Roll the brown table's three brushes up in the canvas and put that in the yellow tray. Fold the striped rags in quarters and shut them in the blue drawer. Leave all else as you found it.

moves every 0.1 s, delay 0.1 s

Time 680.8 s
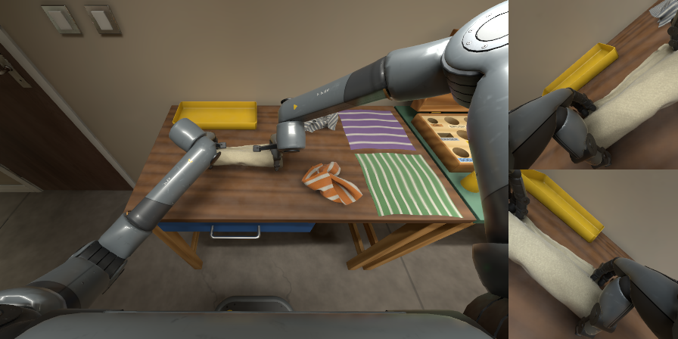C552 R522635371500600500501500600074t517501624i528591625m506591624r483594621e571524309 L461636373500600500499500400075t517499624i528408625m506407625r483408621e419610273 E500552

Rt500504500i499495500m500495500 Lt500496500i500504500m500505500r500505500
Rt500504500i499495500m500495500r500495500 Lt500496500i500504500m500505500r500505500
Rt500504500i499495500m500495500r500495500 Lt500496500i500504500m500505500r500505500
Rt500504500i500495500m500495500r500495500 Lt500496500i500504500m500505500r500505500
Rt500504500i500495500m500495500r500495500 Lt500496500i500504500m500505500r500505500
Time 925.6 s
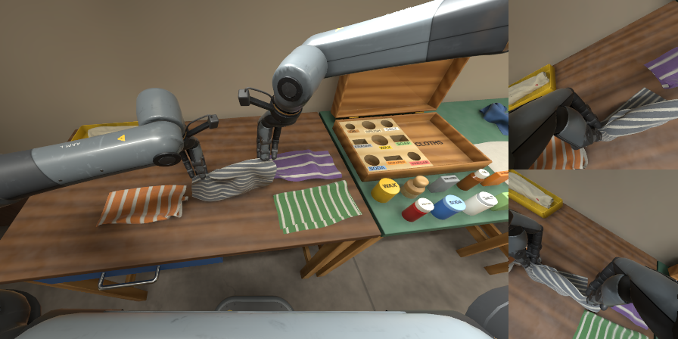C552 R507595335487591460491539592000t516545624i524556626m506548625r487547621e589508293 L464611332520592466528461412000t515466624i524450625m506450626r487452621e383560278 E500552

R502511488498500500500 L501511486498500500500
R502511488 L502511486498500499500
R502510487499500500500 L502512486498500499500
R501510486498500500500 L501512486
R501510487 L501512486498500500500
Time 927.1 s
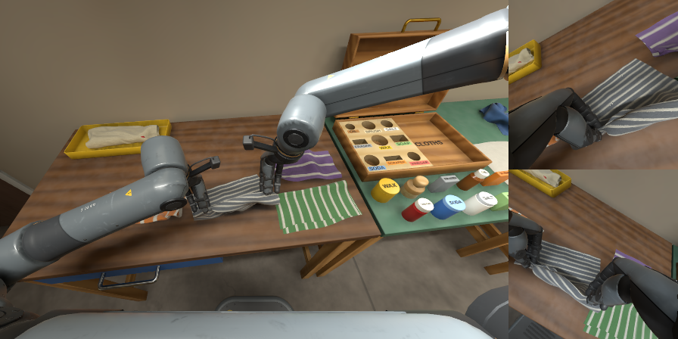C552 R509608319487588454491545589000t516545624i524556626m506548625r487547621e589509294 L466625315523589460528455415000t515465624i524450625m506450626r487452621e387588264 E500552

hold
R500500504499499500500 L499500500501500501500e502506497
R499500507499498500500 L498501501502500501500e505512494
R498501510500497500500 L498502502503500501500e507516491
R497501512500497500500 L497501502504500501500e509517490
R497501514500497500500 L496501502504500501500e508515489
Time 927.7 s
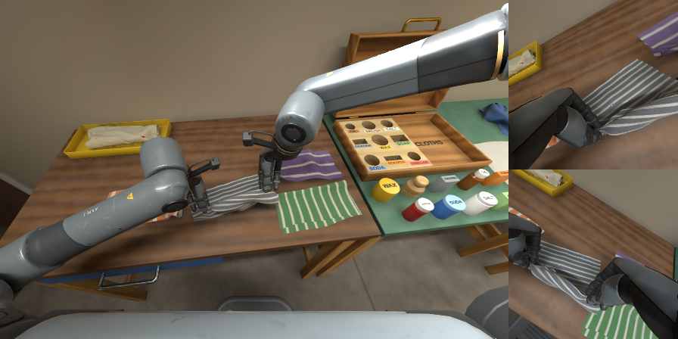C552 R508608322489588453488546588000t516545624i524556626m506548625r487547621e588511296 L465625316521590463528458414000t515465624i524450625m506450626r487452621e390594260 E500552

R497501514500497500500 L496502502504500502500e507513490
R497502513500498500500 L496503502504500502500e507511491
R497503512 L497503502504500502500e506510491
R496504512 L497503502505500502500e504507491
R496505512500499500500 L497503502505500502500
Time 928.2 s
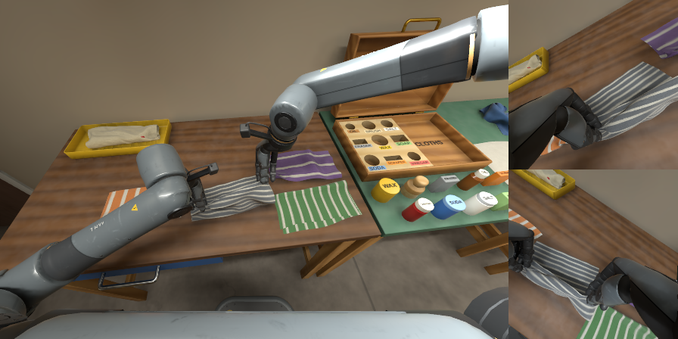C552 R507609330491587452485546588000t516545624i524556626m506548625r487547621e586514299 L463626318519594470529466411000t515466624i524450625m506450626r487452621e393600255 E500552

R496505512499500500500 L497504502504500501500e501503493
R496506511499500500500 L498503502504500501500e501503493
R497505509 L498503502504500501500e500501495
R498503506
R499502503 L499501500501500501500
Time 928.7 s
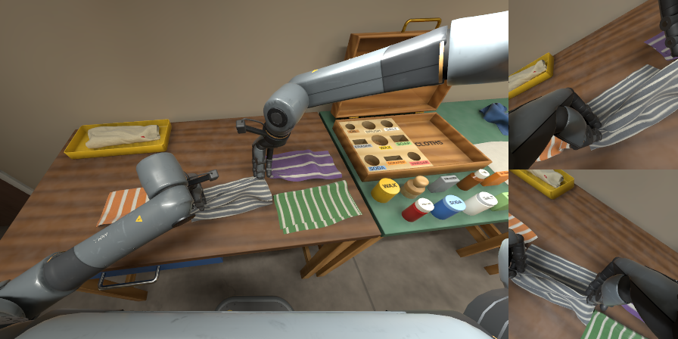C552 R505612335491587451484547587000t516545624i524556626m506548625r487547621e583517302 L462628319517596478530473408000t515466624i524450625m506450626r487452621e393601252 E500552

R500500501
hold
hold
hold
hold
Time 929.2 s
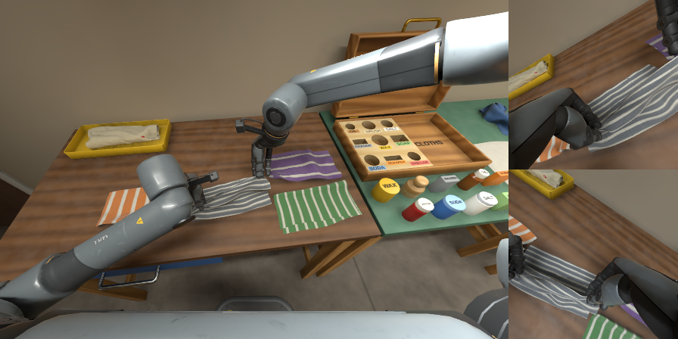C552 R504613336491587452484547587000t516545624i524556626m506548625r487547621e583517303 L462628319516596478530474408000t515466624i524450625m506450626r487452621e393601252 E500552

hold
hold
hold
hold
hold
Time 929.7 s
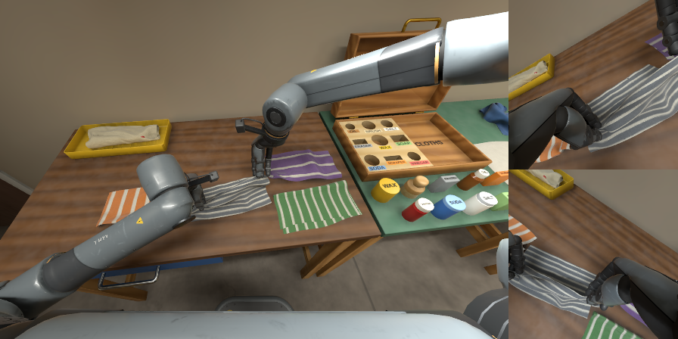C552 R504613336491587452484547587000t516545624i524556626m506548625r487547621e583517303 L462628319516596478530474408000t515466624i524450625m506450626r487452621e393601252 E500552

hold
Lt504473489i499514494m500507496r500497500
L499500501t502493497i501493501m500490500r499486501
L499501502t501516500i502479501m500478500r498475502
L499500503t501522500i503472500m500470501r498476500
L499500503t501523500i502476499m500480499
L499500502t500511499i501488498r499492498
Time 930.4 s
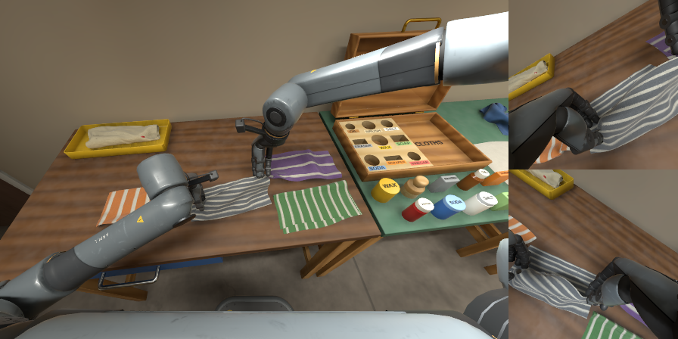C552 R505612336491587452484547587000t516545624i524556626m506548625r487547621e583517303 L461628320516596478530474408038t516480624i526427626m506424626r485427622e393601253 E500552

L499500502i500496499r499494499
L499499502
L499499503r500498500
L499500503
L499500502
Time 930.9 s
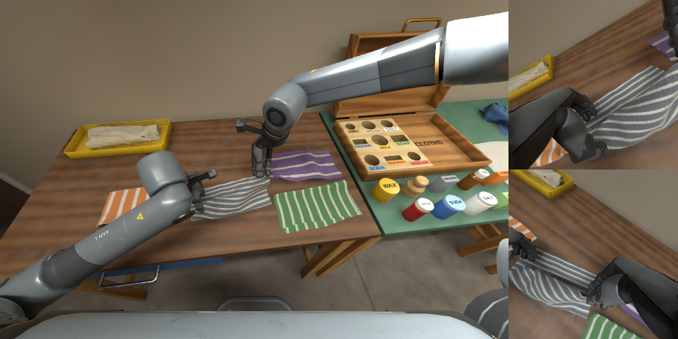C552 R505612336491587452484547587000t516545624i524556626m506548625r487547621e583517303 L461628322516596478530474408051t517487623i527420624m506420625r484420621e393601253 E500552

L499500501
hold
hold
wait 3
R501498497 L499498500t500495500i500505500m500505500r500505500
R502495495500501500500 L499496501501501500500
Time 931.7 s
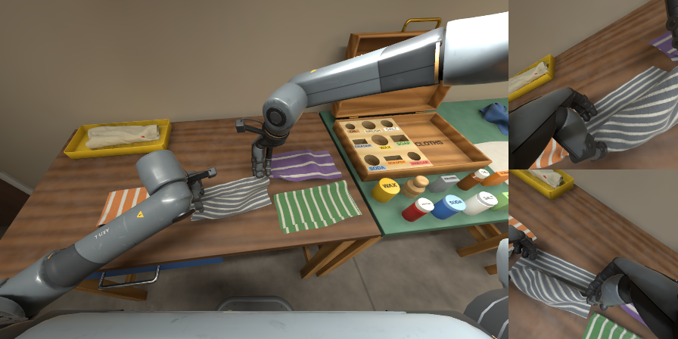C552 R505612336491587452484547587000t516545624i524556626m506548625r487547621e583517302 L460628322516596478530474408049t517486623i527421624m506421625r485421621e393600253 E500552

R504493492 L498494501501502501500t500499500i500501500m500501500
R505492490501501500500 L497492501501502501500t501494500i500502500m500501500
R505491489 L497492502501502501500t500499500
R505492489500501500500 L497492502501503501500t500497500m500502500
R505493489500501500500 L496492502t500492499i500505500m500504499
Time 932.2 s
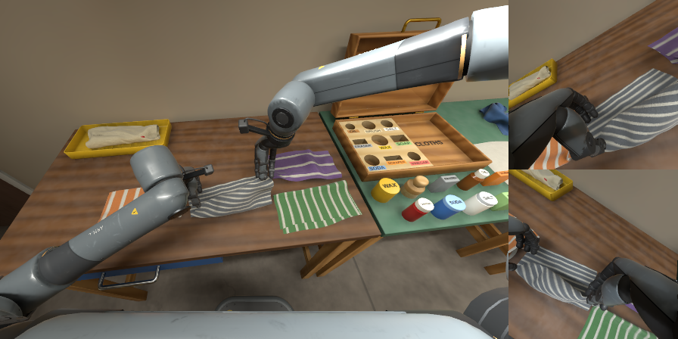C552 R507608330490587453486546588000t516545624i524556626m506548625r487547621e587513299 L459624323514597479526476406040t517481623i526425624m506425625r485424621e392599254 E500552

R504493488500501500500 L496492501501502500500t500501500i500500501m500501500e503503498
R504493488500501500500 L496492501501503500500i500499500m500499500e510512495
R504494488500501500500 L496493501501504501500i500498500e516518493
R504495488500501500500 L497493501501504501500e520520492
R504496487500501500500 L496493501502504500500e523521491
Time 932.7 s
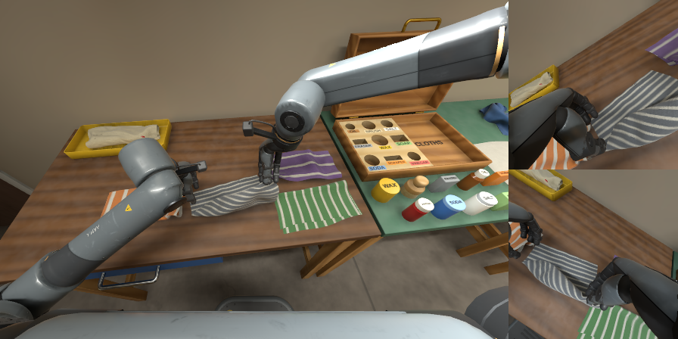C552 R509605324489588453488546588000t516545624i524556626m506548625r487547621e590510294 L456620324512597480521478405040t517482623i526425625m506425624r485424621e398606251 E500552

R504495487500501500500 L496493501502504500500e524521490
R504495487500501500500 L496493500502505500500e526520492
R504496486500501500500 L496493500502505500500e527518493
R503497487500501499500 L495493500501504500500e527516495
R502498490 L496494500501503500500e522512497
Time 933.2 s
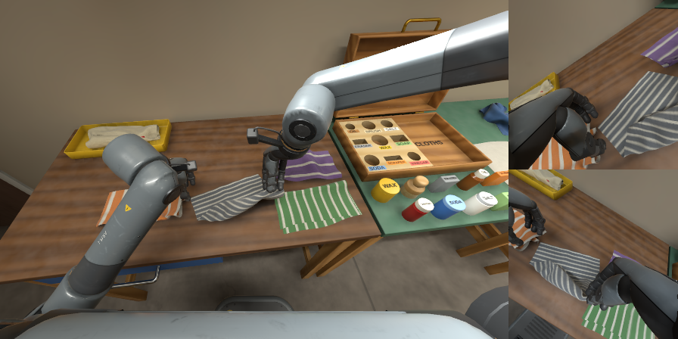C552 R511603317488588454490545589000t516545624i524556626m506548625r487547621e593507290 L454616325511598483513482402040t517482623i526425625m506425624r485424621e412616247 E500552

R501499493 L497497500501502500500e515508498
R501499496 Le507504499
hold
hold
hold
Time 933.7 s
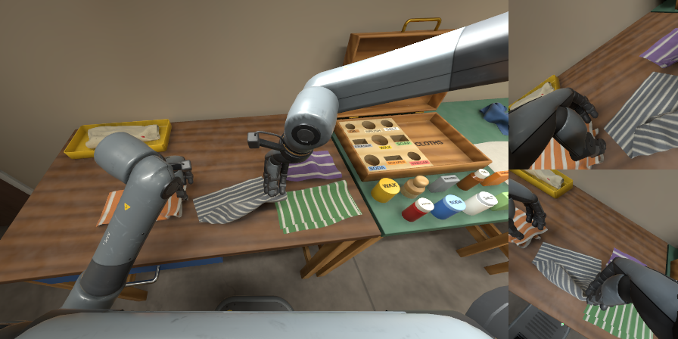C552 R511602315488588454490545589000t516545624i524556626m506548625r487547621e594507289 L453615325511598484511483402040t517482623i526425625m506425624r485424621e416618246 E500552

hold
R499500500500501501500
hold
R500500500500500500500
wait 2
R500496500501499500500 L498499502500501499500
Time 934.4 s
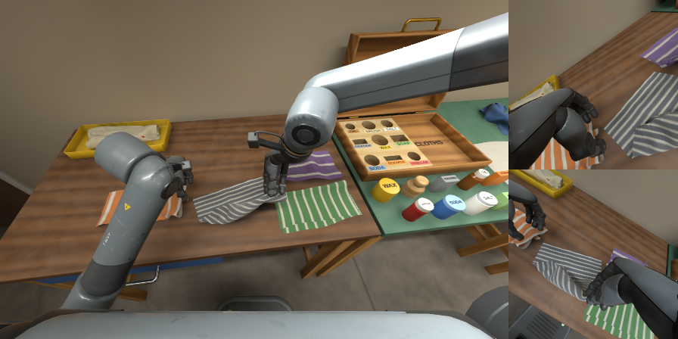C552 R511602315487588454491545589000t516545624i524556626m506548625r487547621e594507289 L453615325511598484511483402040t517482623i526425625m506425624r485424621e416618246 E500552

R500490502502497500500 L497497506501502498500
R499484504503496501500 L495496510503502497500
R499480506504494501500e504494491 L493495514504502496500
R498477507504493501500 L491495516504503496500
R497477509504493501500 L491494516504503495500
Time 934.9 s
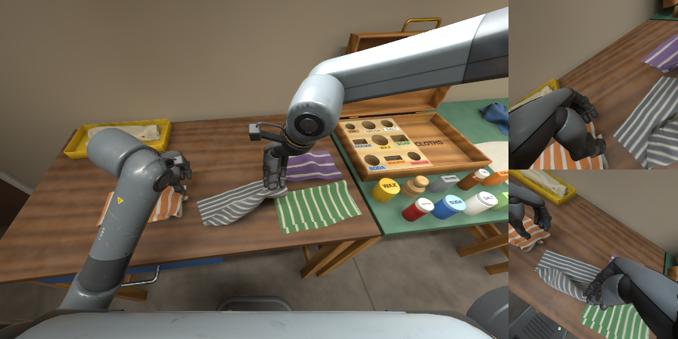C552 R511595317490590458483540590000t516545624i524556626m506548625r487547621e596505285 L451613330515598487507486401040t517482623i526425625m506425624r485424621e416618248 E500552

R497478509505493501500 L492495517504503494500
R498478509505493500500 L493495517504503494500
R497478510505493500500 L494495517503503492500
R496479510506493501500 L493495518502504490500
R495480511506492501500 L493496518502504489500
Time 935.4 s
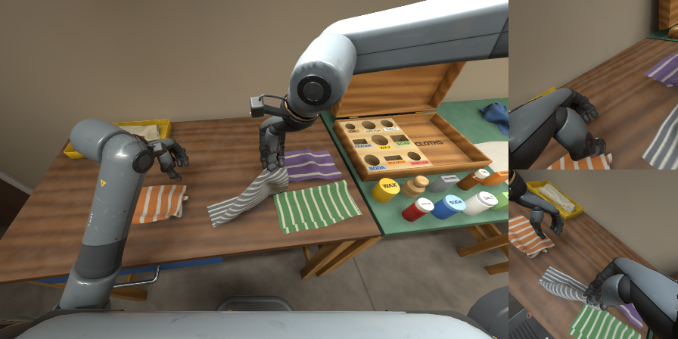C552 R510583322494594465470531590000t516545624i524556626m506548625r487547621e598504283 L447610340527596492499492400040t517482623i526425625m506425624r485424621e418618252 E500552

R494480512506492500500 L493496518502504489500
R494480513506492500500e496494499 L494495518502504489500
R493481512506492500500 L494496518502504489500
R492481513506493500500 L495496518502504489500
R491482514506493500500 L495496518502503489500
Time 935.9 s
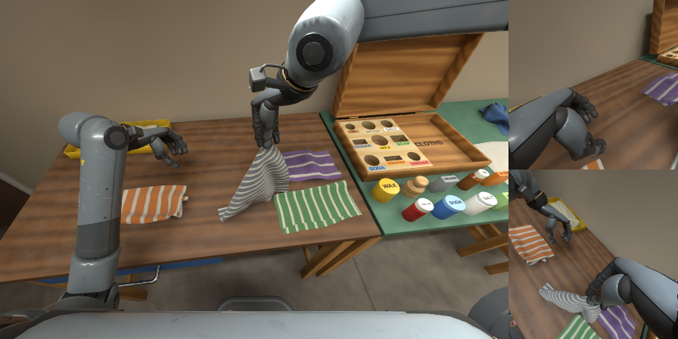C552 R506572329498597476457521588000t516545624i524556626m506548625r487547621e596502283 L444608350546588491489496401040t517482623i526425625m506425624r485424621e420617258 E500552

R492485513506493501500 L496497516502503491500
R495489509504495501500 L497498512502502493500
R497494505502497500500 L499499506501501496500
R499497501501499500500 L500499502
hold
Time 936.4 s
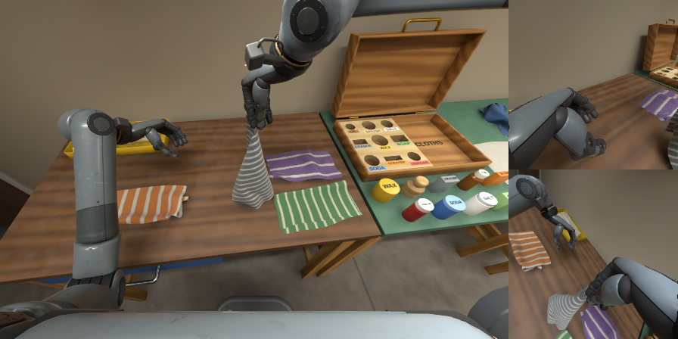C552 R503566335500599483449514585000t516545624i524556626m506548625r487547621e595502284 L443606356557582491484500401040t517482623i526425625m506425624r485424621e421616262 E500552

hold
R500500500
hold
hold
hold
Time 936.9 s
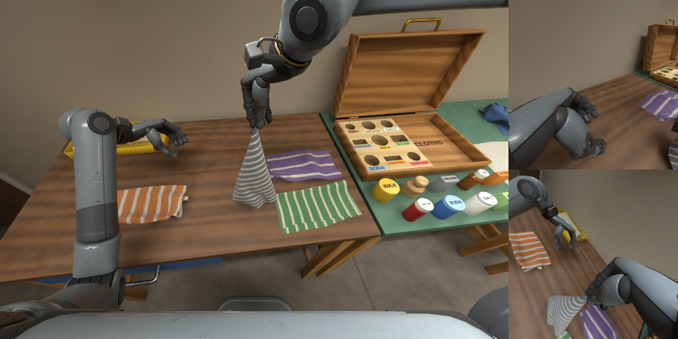C552 R504566335500599484449514585000t516545624i524556626m506548625r487547621e595502284 L443606356557582491485500401040t517482623i526425625m506425624r485424621e421616262 E500552

hold
hold
hold
hold
hold
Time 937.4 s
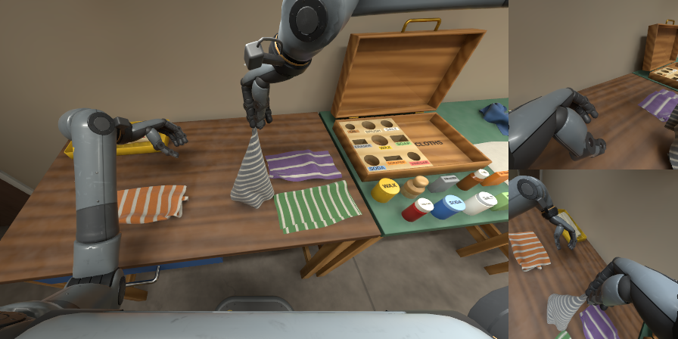C552 R504566335500599484449514585000t516545624i524556626m506548625r487547621e595502284 L443606356557582491485500401040t517482623i526425625m506425624r485424621e421616262 E500552

hold
hold
hold
hold
hold
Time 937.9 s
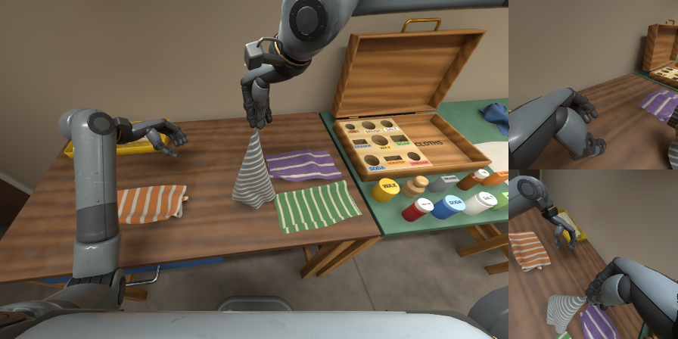C552 R504566335500599484449514585000t516545624i524556626m506548625r487547621e595502284 L443606356557582491485500401040t517482623i526425625m506425624r485424621e421616262 E500552

hold
hold
hold
hold
hold
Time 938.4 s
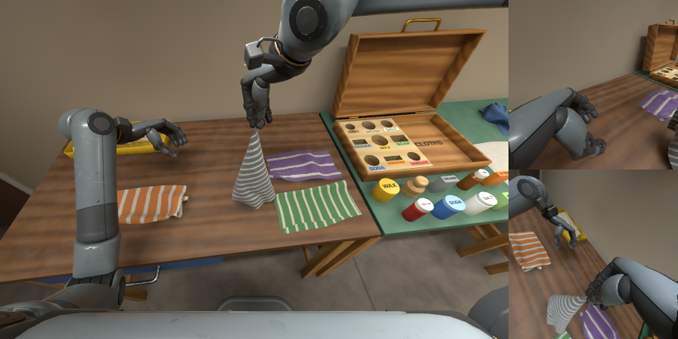C552 R504566335500599484449514585000t516545624i524556626m506548625r487547621e595502284 L443606356557582491485500401040t517482623i526425625m506425624r485424621e421616262 E500552

hold
hold
R499498500500499500500 L504498502499503499500
R498496499501498500500 L508495505499506497500
R497494499501496500500 L512493508499509496500
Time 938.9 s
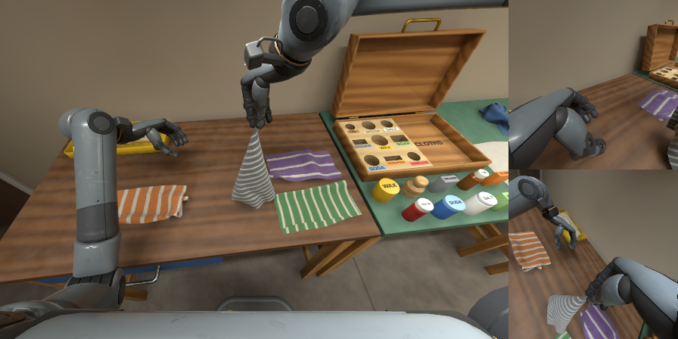C552 R503565335500599484448514584000t516545624i524556626m506548625r487547621e595502284 L444606357557581489482499402040t517482623i526425625m506425624r485424621e421615265 E500552

R496492499501495500500 L515491509499510495500
R496491499501495500500 L516491508498511494500
R496491499501495500500 L517491507498512494500
R496491498501495500500 L516492506499511495500
R496492498501495500500 L516492505499511495500
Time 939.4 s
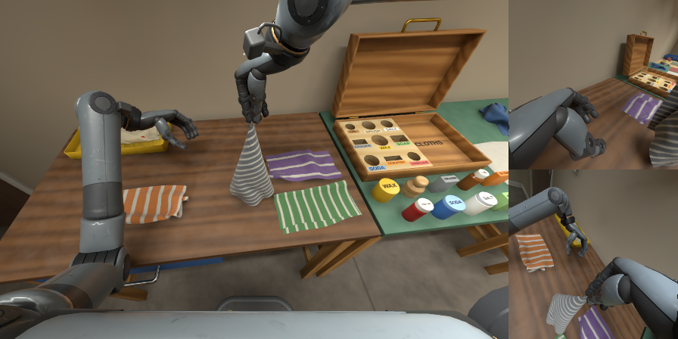C552 R501561334501599486441512579000t516545624i524556626m506548625r487547621e595502284 L453601360561575474462499408040t517482623i526425625m506425624r485424621e422611275 E500552

R496492498501495501500 L517492504498511495500
R496492499500496501500 L517493503497511495500e501490516
R496491499500496500500 L517494502497511495500e495489514
R495491499501495500500 L517494501497511495500e497489514
R495491498501495500500 L516494500497511495500e498488513
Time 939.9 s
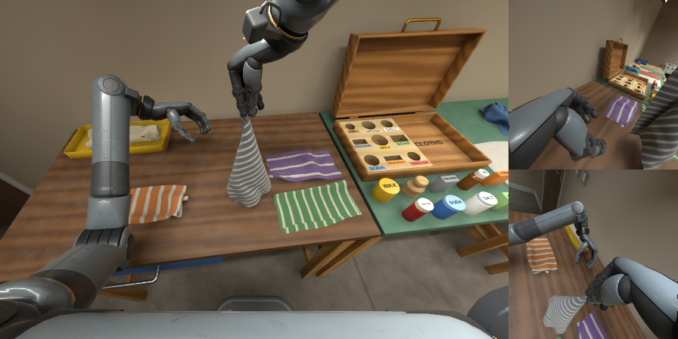C552 R499556333502599488434511574000t516545624i524556626m506548625r487547621e594502285 L462597362561567457443499418040t517482623i526425625m506425624r485424621e422605284 E500552

R496492498501495500500 L517494498497511495500e495487512
R496492498501495500500 L518495497497511496500e494487511
R496492498501495500500 L517496496496511496500e496488511
R497493499501496500500 L513496497497509496500e500492509
R498495500 L508497498498505497500
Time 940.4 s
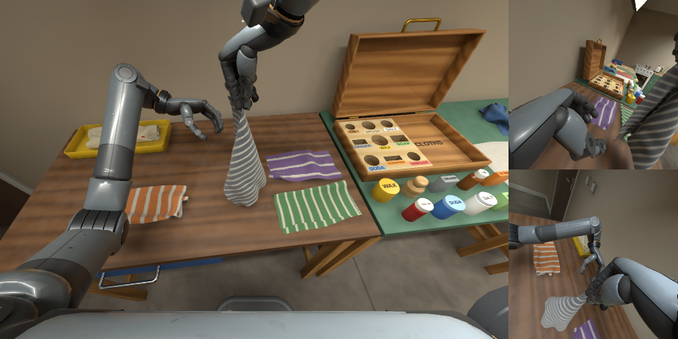C552 R497552333503599490427509568000t516545624i524556626m506548625r487547621e593502285 L471594360555559441427499432040t517482623i526425625m506425624r485424621e420598290 E500552

R498497499500499500500 L505499498499502499500
R499499499 L502500499500501500500
hold
hold
hold
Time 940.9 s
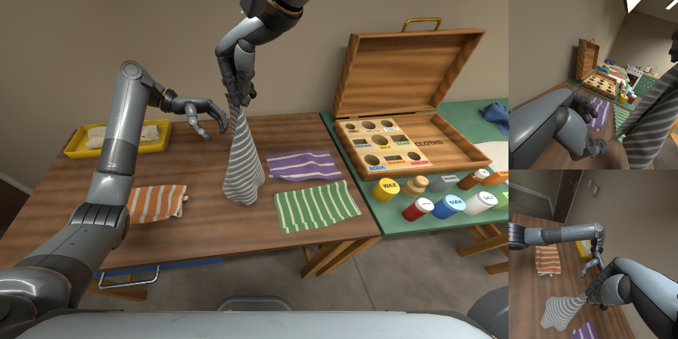C552 R496551333503599490426509567000t516545624i524556626m506548625r487547621e593502286 L473594359554557438424500434040t517482623i526425625m506425624r485424621e421598291 E500552

hold
hold
hold
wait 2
L500500499i500499500m500499500
L502503497500498499500t500503500i500497500m500497500r500497500
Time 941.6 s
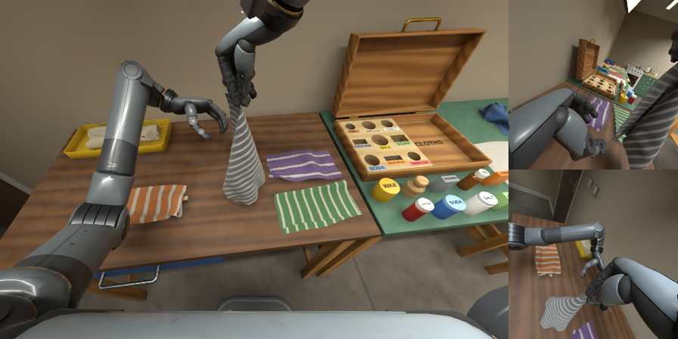C552 R496551333503599490426509567000t516545624i524556626m506548625r487547621e593502286 L473594359554557438425500434040t517482623i526425625m506425624r485424621e421598291 E500552

L504506494499495499500
L506510490498492498500
L508512488498491497500
L509512488497490497500
L508512488497490497500
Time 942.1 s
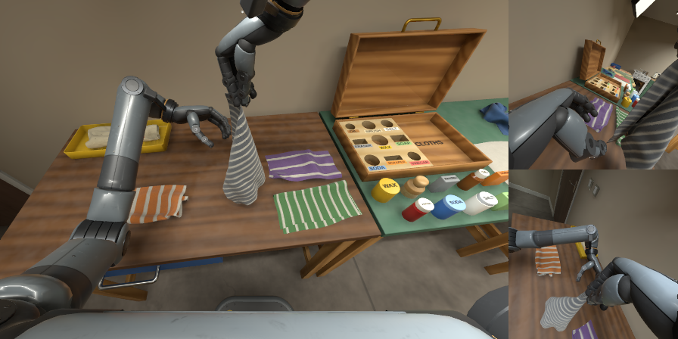C552 R496551333503599490426509567000t516545624i524556626m506548625r487547621e593502286 L476598355563554444433501426046t517484623i526423625m506422624r485422621e421607280 E500552

L508511489498490497500
L508510490498490497500
L509510491498491498500
L509509491498493498500
L508507492498496498500
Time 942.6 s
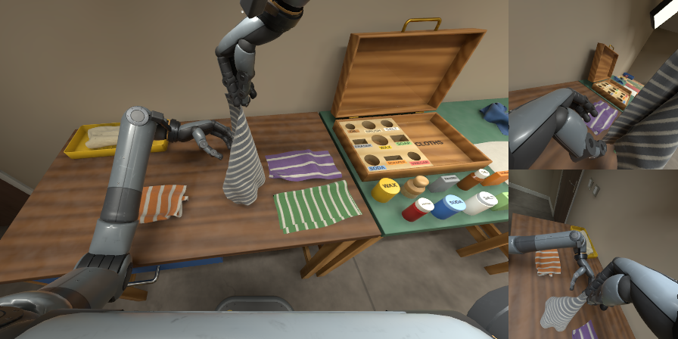C552 R496551333503599490426509567000t516545624i524556626m506548625r487547621e593502286 L481604350575548454448500415046t517484623i526423625m506422624r485422621e423615267 E500552

L508506494
L509506495500500500500
L509507494
L509506494
L508505495
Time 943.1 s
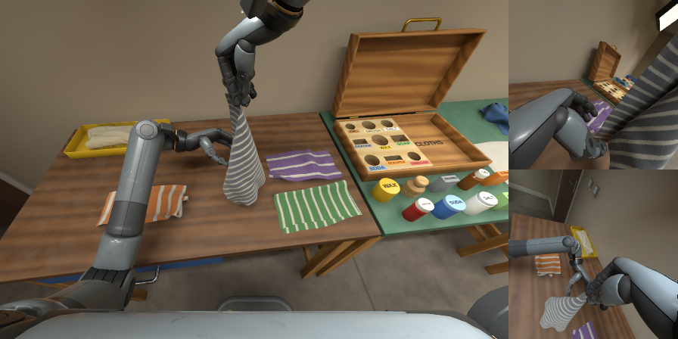C552 R496551333503599490426509567000t516545624i524556626m506548625r487547621e593502285 L486607346576547456450500414046t517484623i526423625m506422624r485422621e425617263 E500552

L508504496
L508504496
L506503497
L504501498
hold
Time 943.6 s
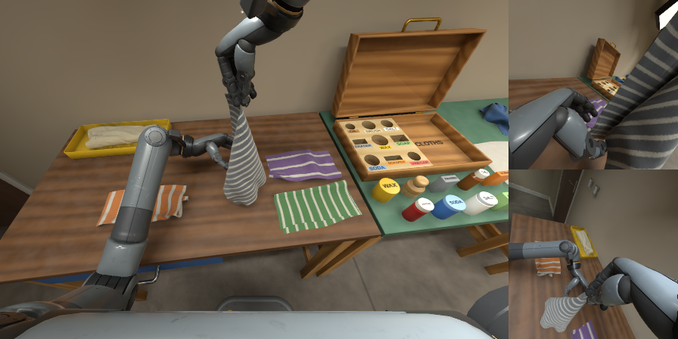C552 R496551333503599490426509567000t516545624i524556626m506548625r487547621e593502285 L490609344576547456450500414046t517484623i526423625m506422624r485422621e426618261 E500552

L501500500
hold
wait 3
L500500500t500496500i500503500m500503500r500503500
L500501500t500494500i500505500m500505500r500505500
L501502500m500505500
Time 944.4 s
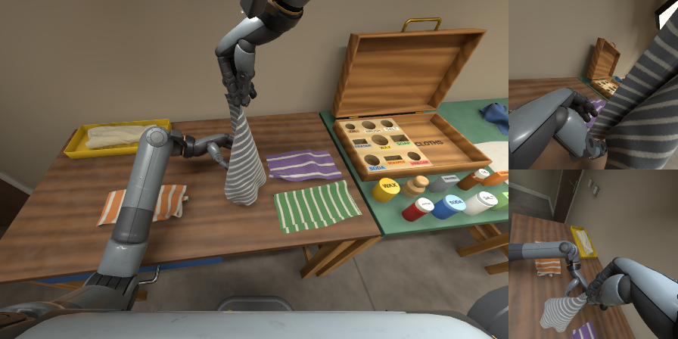C552 R496551333503599490426509567000t516545624i524556626m506548625r487547621e593502286 L490610344576547456450500414042t517483623i526424625m506424624r485423621e427618262 E500552

Lt500496500i500505500m500505500r500505500
Lt500497500i500505500m500505500r500505500
L500500499t500497500i500505500m500505500r500505500
Lt500497500i500505500m500505500r500505500
Lt500497500i500505500m500505500r500505500
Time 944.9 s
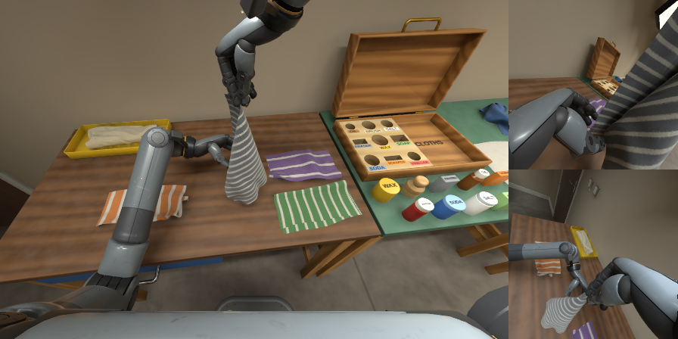C552 R496551333503599490426509567000t516545624i524556626m506548625r487547621e593502286 L490610344576547456450500414029t517477623i525432625m506432625r485431621e427618261 E500552

Lt500497500i500505500m500505500r500505500
Lt500496500i500505500m500505500r500505500
Lt500496500i500505500m500505500r500505500
Lt500496500i500505500m500505500r500505500
Lt500496500i500505500m500505500r500505500
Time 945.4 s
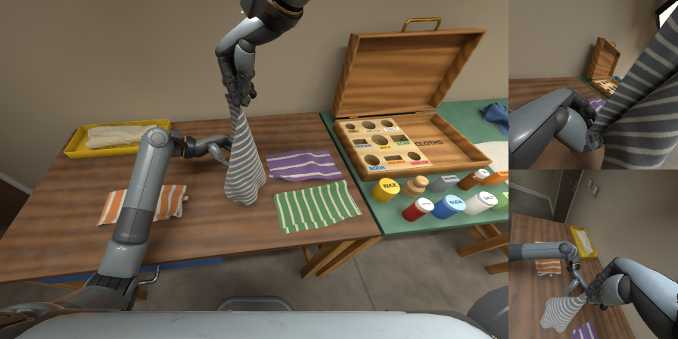C552 R496551333503599490426509567000t516545624i524556626m506548625r487547621e593502286 L490610344576547456450500414016t517472623i525440625m506440625r486439621e427618261 E500552

Lt500496500i500505500m500505500r500505500
Lt500496500i499505500m500505500r500505500
Lt500496500i499506500m500505500r500505500
Lt500496500i500504500m500504500r500504500
Lt500496500
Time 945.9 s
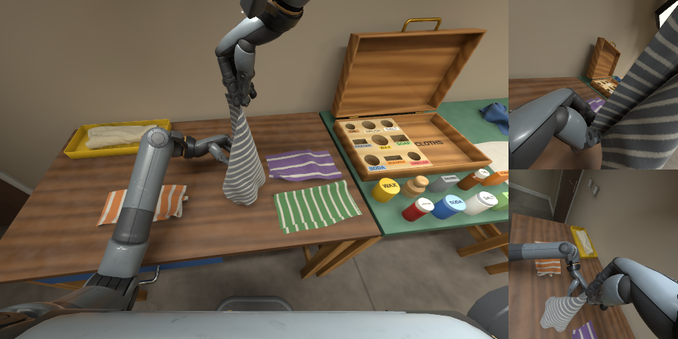C552 R496551333503599490426509567000t516545624i524556626m506548625r487547621e593502286 L490610344576547456450500414002t517466623i524447625m506447625r487447621e427618261 E500552

Lt500495500i500503499m500503500r500504500
Lt500495500i500504499m500504500r500505500
Lt500494500
Lt500497499i500503499m500502499
Lt501485495i499510496m500506497
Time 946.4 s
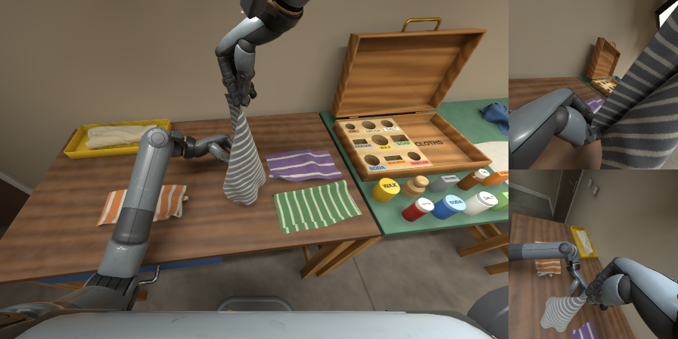C552 R496551333503599490426509567000t516545624i524556626m506548625r487547621e593502286 L490610344576547456450500414000t517464625i524448625m506450626r487452621e427618261 E500552

Lt503474489i499516493m500510495
Lt504468486i498520491m500511494
Lm500511494
hold
hold
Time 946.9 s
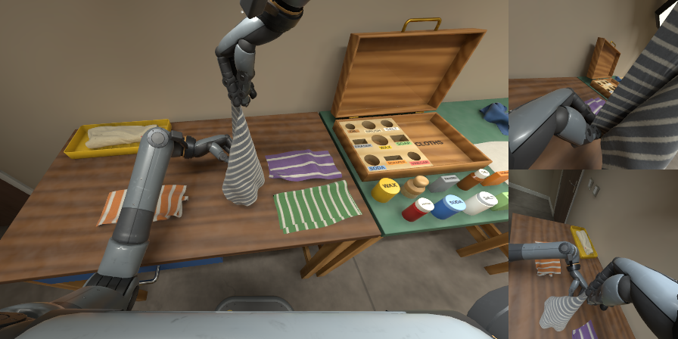C552 R496551333503599490426509567000t516545624i524556626m506548625r487547621e593502286 L490610344576547456450500414000t515462624i524449625m506451625r487453621e427618261 E500552

hold
hold
hold
hold
hold
